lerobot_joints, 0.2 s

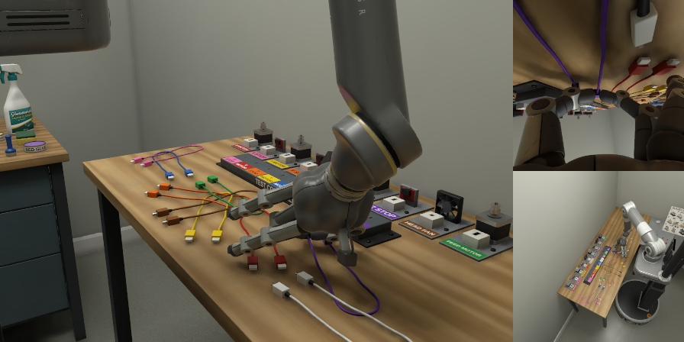R joints 41 71 -14 102 -99 -69 -59, 399 -211 26, 22 64 -74, -89 45 13, 6, tips 0 -17 158, 30 117 163, 0 11 160, -30 117 163. Torso joints 974. Base. Camera -104 -749 378, 57 76 -31, 80 -60 -1
{"j1.pos": 41.4, "j2.pos": 70.6, "j3.pos": -14.4, "j4.pos": 101.6, "j5.pos": -98.6, "j6.pos": -68.8, "j7.pos": -58.8, "grip.pos": 4, "thumb_x.pos": 0.0, "thumb_y.pos": -17.5, "thumb_z.pos": 158.3, "index_x.pos": 30.3, "index_y.pos": 116.9, "index_z.pos": 163.2, "middle_x.pos": 0.0, "middle_y.pos": 11.4, "middle_z.pos": 160.3, "ring_x.pos": -30.3, "ring_y.pos": 117.0, "ring_z.pos": 162.9, "t1.pos": 973.7, "forward.pos": 0.0, "left.pos": 0.0, "turn_left.pos": 0.0}

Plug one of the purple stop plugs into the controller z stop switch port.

{"j1.pos": 41.0, "j2.pos": 67.8, "j3.pos": -14.9, "j4.pos": 103.5, "j5.pos": -99.2, "j6.pos": -69.7, "j7.pos": -57.6, "grip.pos": 0, "thumb_x.pos": 0.0, "thumb_y.pos": -12.0, "thumb_z.pos": 155.3, "index_x.pos": 30.3, "index_y.pos": 109.2, "index_z.pos": 168.5, "middle_x.pos": 0.0, "middle_y.pos": 2.9, "middle_z.pos": 155.8, "ring_x.pos": -30.3, "ring_y.pos": 109.2, "ring_z.pos": 168.2, "t1.pos": 973.8, "forward.pos": 0.0, "left.pos": 0.0, "turn_left.pos": 0.0}
